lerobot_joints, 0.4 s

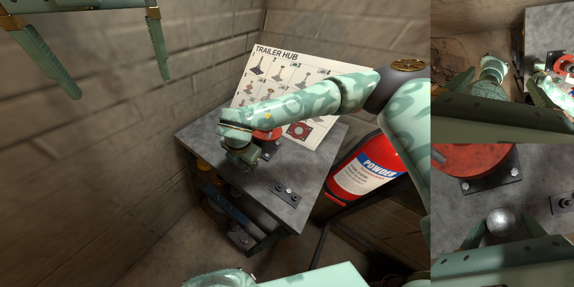R joints 109 30 -107 120 -139 111 108, 447 -154 35, 20 -27 -94, -81 -59 0, 79. L joints 147 25 -96 96 -90 122 -132, 406 82 344, 2 -1 -100, 30 -95 1, 110. Torso joints 257. Base. Camera 179 -14 431, 67 -12 -73, -17 -98 0
{"right_j1.pos": 108.8, "right_j2.pos": 30.5, "right_j3.pos": -107.0, "right_j4.pos": 120.3, "right_j5.pos": -138.5, "right_j6.pos": 111.0, "right_j7.pos": 108.0, "right_grip.pos": 71, "left_j1.pos": 147.1, "left_j2.pos": 24.5, "left_j3.pos": -95.8, "left_j4.pos": 95.6, "left_j5.pos": -90.0, "left_j6.pos": 122.2, "left_j7.pos": -132.2, "left_grip.pos": 100, "t1.pos": 257.4, "forward.pos": 0.0, "left.pos": 0.0, "turn_left.pos": 0.0}

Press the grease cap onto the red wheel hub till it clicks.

{"right_j1.pos": 108.8, "right_j2.pos": 30.5, "right_j3.pos": -107.1, "right_j4.pos": 120.2, "right_j5.pos": -138.6, "right_j6.pos": 110.8, "right_j7.pos": 107.9, "right_grip.pos": 35, "left_j1.pos": 147.1, "left_j2.pos": 24.5, "left_j3.pos": -95.8, "left_j4.pos": 95.6, "left_j5.pos": -90.0, "left_j6.pos": 122.2, "left_j7.pos": -132.2, "left_grip.pos": 100, "t1.pos": 257.3, "forward.pos": 0.0, "left.pos": 0.0, "turn_left.pos": 0.0}
